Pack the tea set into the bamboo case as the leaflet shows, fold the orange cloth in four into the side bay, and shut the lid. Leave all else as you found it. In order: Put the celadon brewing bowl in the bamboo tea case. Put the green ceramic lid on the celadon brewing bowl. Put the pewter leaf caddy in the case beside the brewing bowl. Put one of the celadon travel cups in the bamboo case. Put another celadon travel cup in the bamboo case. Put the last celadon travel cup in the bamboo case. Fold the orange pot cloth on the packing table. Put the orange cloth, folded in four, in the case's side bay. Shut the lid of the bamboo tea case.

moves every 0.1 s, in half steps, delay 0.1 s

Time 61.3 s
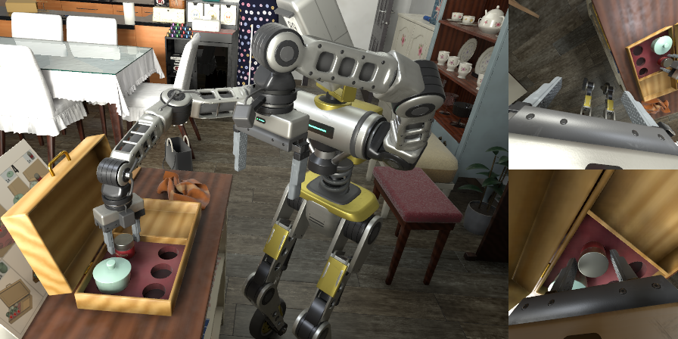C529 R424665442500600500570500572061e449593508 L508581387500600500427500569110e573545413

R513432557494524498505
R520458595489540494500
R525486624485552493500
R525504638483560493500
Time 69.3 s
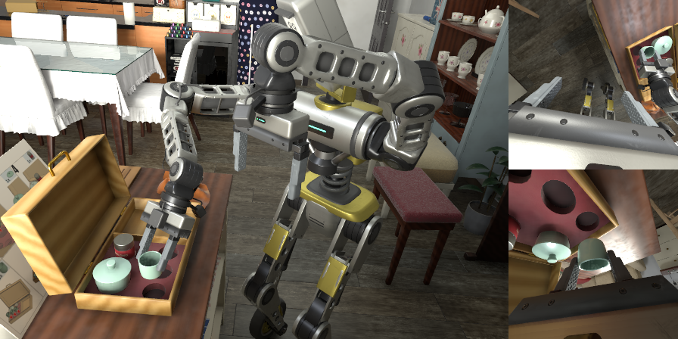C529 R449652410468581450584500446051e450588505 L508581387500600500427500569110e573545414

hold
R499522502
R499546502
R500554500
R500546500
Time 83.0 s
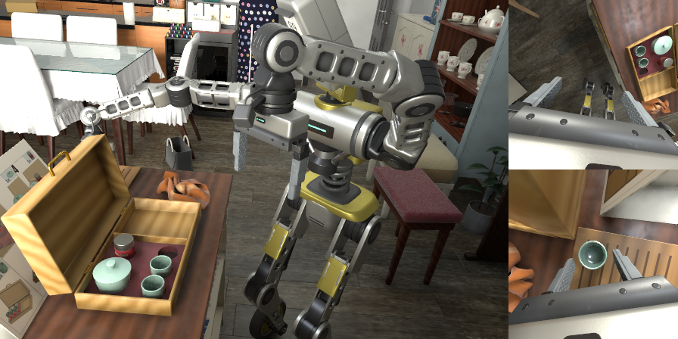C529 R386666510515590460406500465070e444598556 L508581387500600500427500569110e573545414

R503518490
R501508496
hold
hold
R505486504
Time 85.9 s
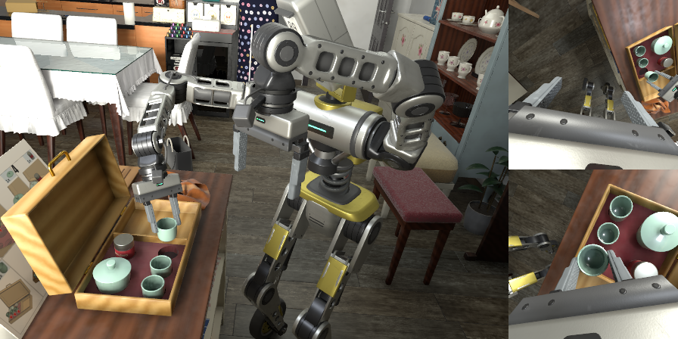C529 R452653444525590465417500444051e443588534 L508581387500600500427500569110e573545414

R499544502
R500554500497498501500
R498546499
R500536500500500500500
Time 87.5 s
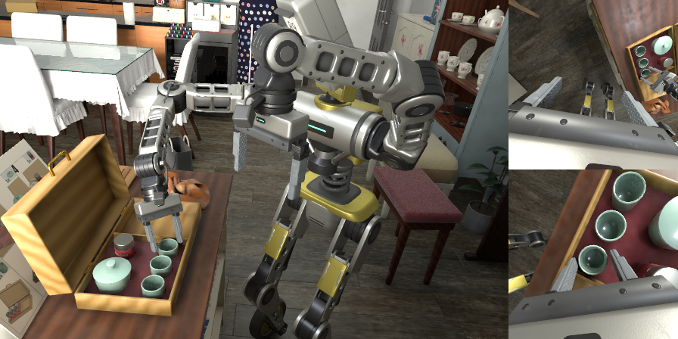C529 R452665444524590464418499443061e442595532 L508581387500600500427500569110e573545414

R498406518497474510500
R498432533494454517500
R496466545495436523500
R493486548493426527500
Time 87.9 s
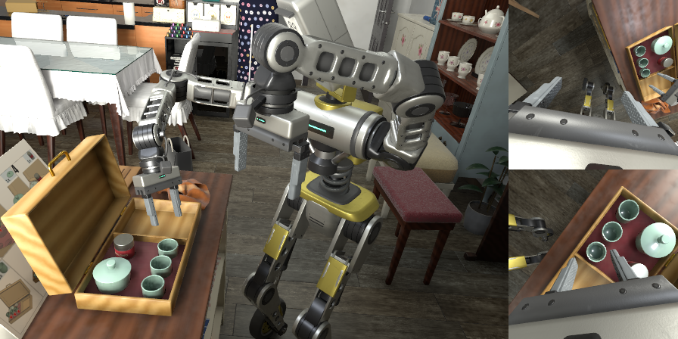C529 R452649450524591467435490424061e443588538 L508581387500600500427500569110e573545414

R493492546493424529500e502492526
R494492544493426529500
R493492546493426529500
R492492546493424527500
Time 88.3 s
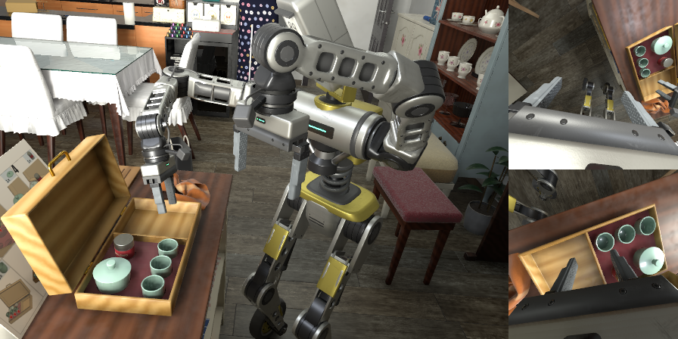C529 R450647461519595475496476403061e443587546 L508581387500600500427500569110e573545414

R493492546494424525500
R493490546494424525500
R493490548495424523500
R493490548495424522500e509498539
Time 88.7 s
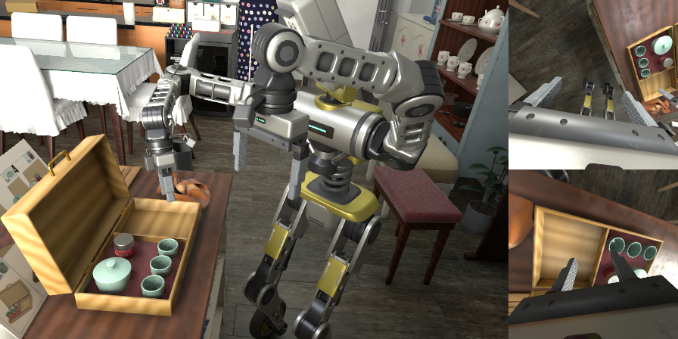C529 R449644471513597480553476418061e444588554 L508581387500600500427500569110e573545414

R493490548497424522500e509498537
R493490548500422521500e510498535
R493490548500422519500
R493492546502422520500
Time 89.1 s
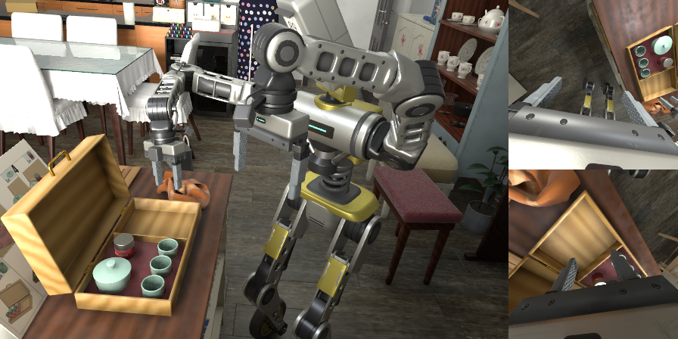C529 R447642482508599485591487461061e446588562 L508581387500600500427500569110e573545414

R493492546503422518500
R492490544505422518500
R492490544505422518500
R494490544505420516500
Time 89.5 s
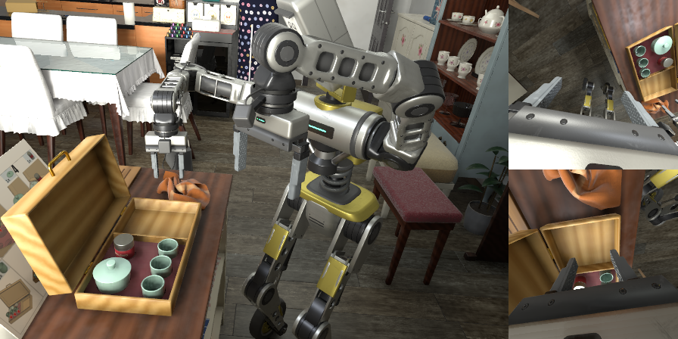C529 R446641490502599490599499511061e448589567 L508581387500600500427500569110e573545414

R493490546505422516500
R492492546505424516500
R492492544505430516500
R495494528503456509500
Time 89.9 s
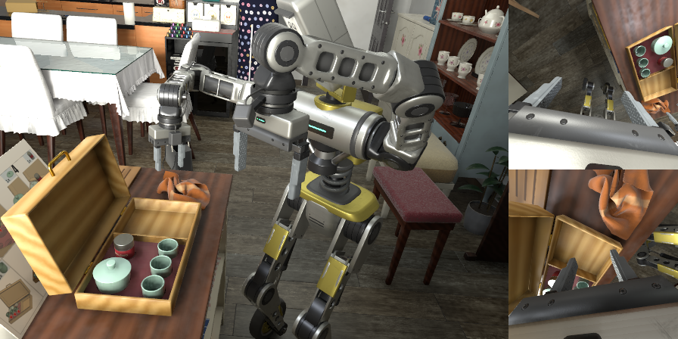C529 R444639500495600492577509563061e452591575 L508581387500600500427500569110e573545414

R499498510501484503500
hold
hold
hold
hold
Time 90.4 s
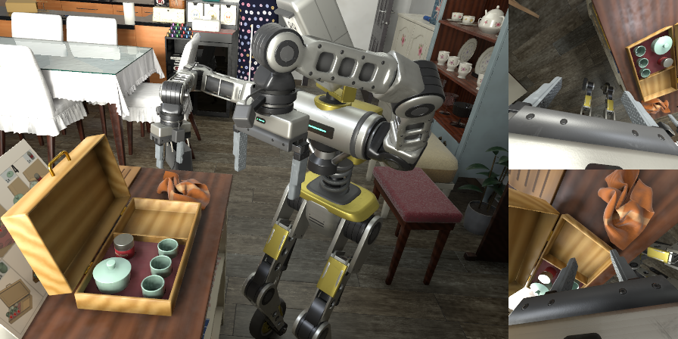C529 R444638502493599492568510572061e454592578 L508581387500600500427500569110e573545414

R501496498e500492500 L500496500
R501484498e500478500 L500484500e500482500
R500468500e500464500 L500468500e500466500
R500456500e500456500 L500454500e499456502
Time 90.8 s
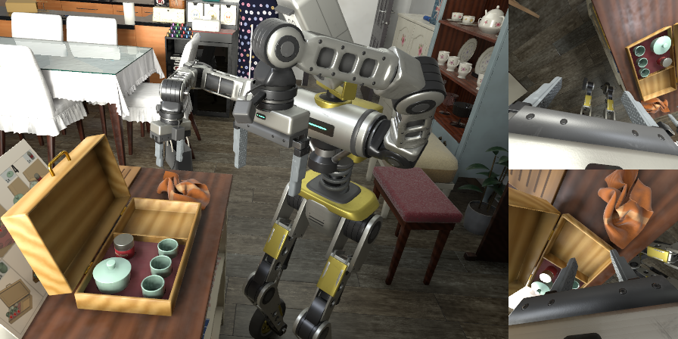C529 R444634502493599492568510572061e454588578 L508577387500600500427500569110e573541414

R500446500e500454500 L500446500e497454503
R500446500e500454500 L500448500e495456503
R500454500e500456500 L500454500e497458501
R500460500e500458500 L500460500e500460500
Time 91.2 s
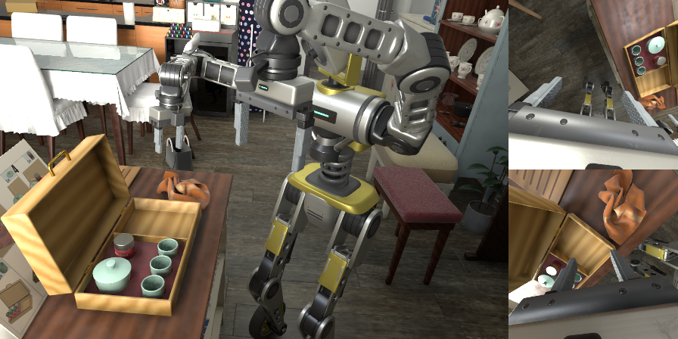C529 R444623502493599492568510572061e454578578 L508566387500600500427500569110e572532414

R498462499e500460500 L500462500e501460498
R498464499e500460500 L500464500e503460499
R500474500e499464502 L500474500e506460496
R500488500e501480503 L500488500
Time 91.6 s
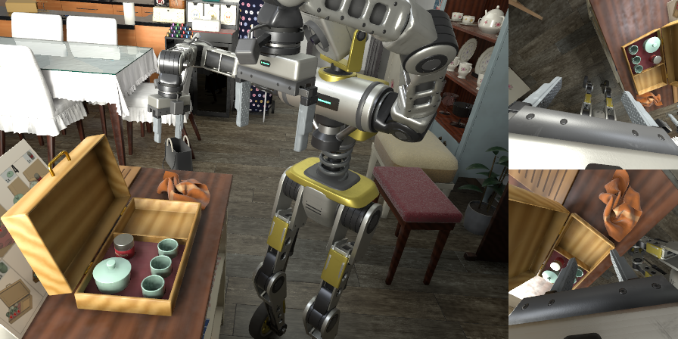C529 R444616502493599492568510572061e454571578 L508559387500600500427500569110e572525414

hold
hold
R500498500
hold
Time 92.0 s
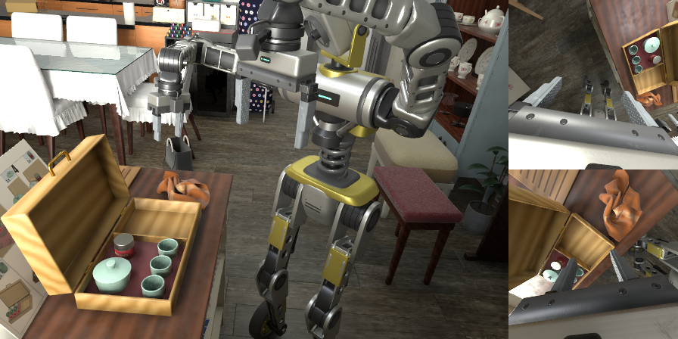C529 R444616502493599492568510572061e454569578 L508558387500600500427500569110e573522414

E503501
E519505
E548512
E581520
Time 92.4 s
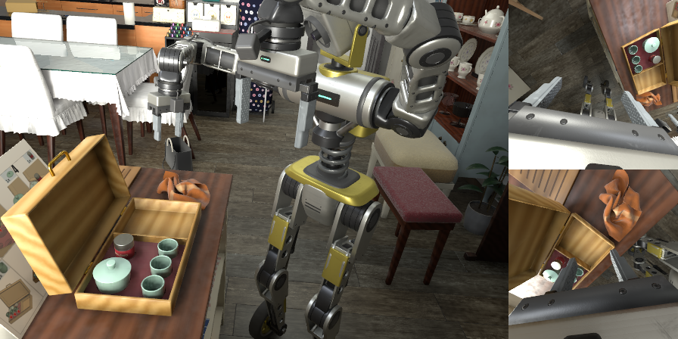C529 R444616502493599492568510572061e454569578 L508558387500600500427500569110e573522414

E603526
E607527
E590523
E558515
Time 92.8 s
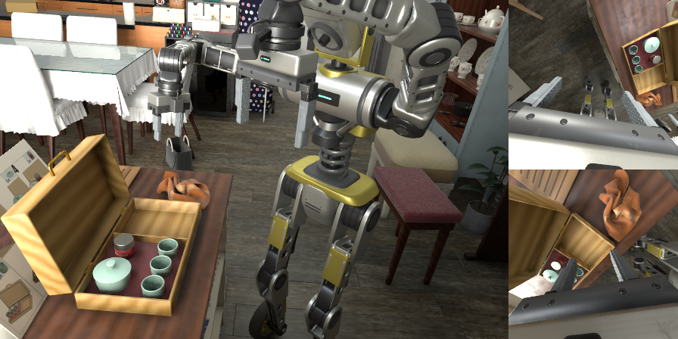C529 R444616502493599492568510572061e454569578 L508558387500600500427500569110e573522414

hold
hold
hold
hold
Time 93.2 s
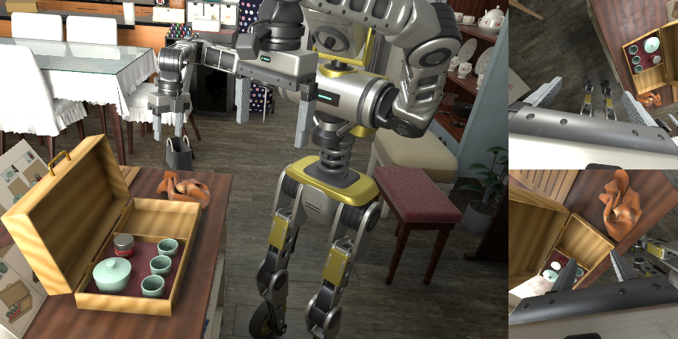C529 R444616502493599492568510572061e454569578 L508558387500600500427500569110e573522414

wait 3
B500500498
B500500494
B500500490
B500500486
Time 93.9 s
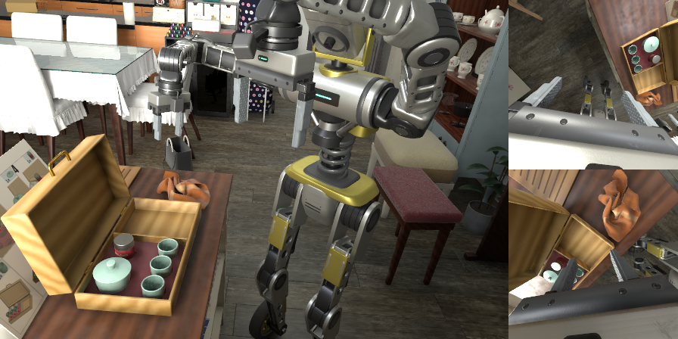C529 R444616503493599493569510571061e454569579 L507558388500600500428500569110e572522414

B500500482
B500500478
R501500502 L498500501 B500500474
B500500470
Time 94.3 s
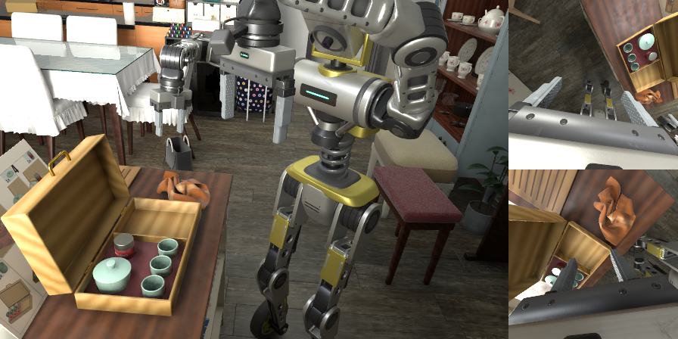C529 R444616511492599493573510567061e458569584 L500558391500600500432500574110e567522413

B500500466
R499500501 B500500462
B500500459
B500500455
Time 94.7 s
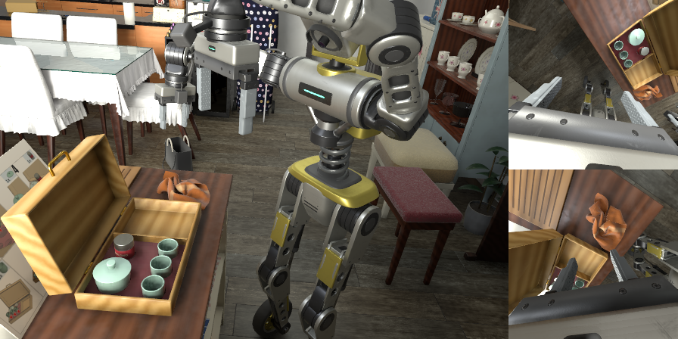C529 R445616526492599494581510558061e469569598 L486558400500600500442500581110e554522414

B500500451
B500500448
L499500502 B500500445
B500500442
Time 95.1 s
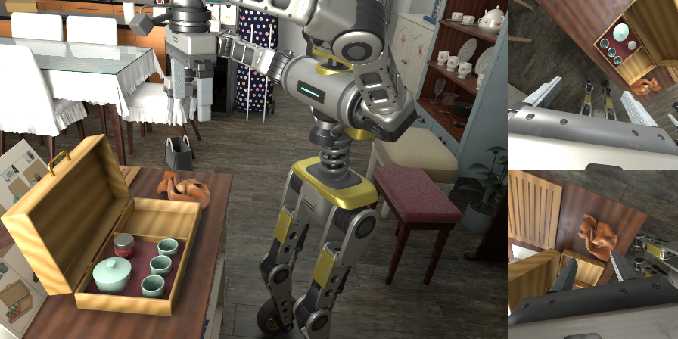C529 R448616542491599495588510547061e479569608 L472558412500600500453500588110e544522416

B500500438
B500500435
R502500501 B500500433
B500500431
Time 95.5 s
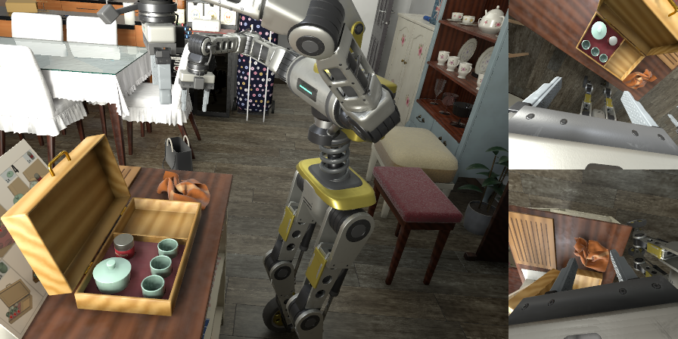C529 R458616566490599497596510527061e505569626 L454558434500600500473500596110e522522424

B500500428
B500500425
B500500423
B500500421
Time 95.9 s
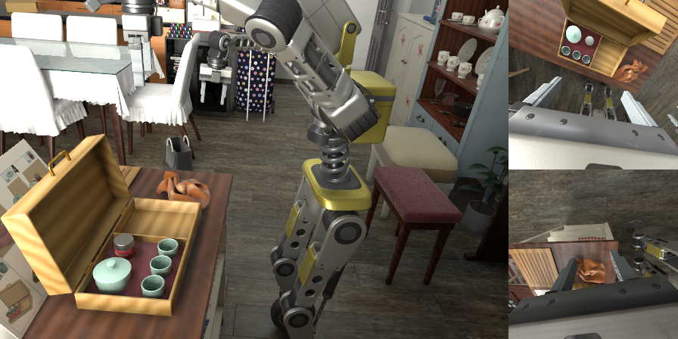C529 R471616586490599499599510508061e525569634 L441558457500600500492500600110e509522432

B500500419
B500500418
B500500417
B500500415
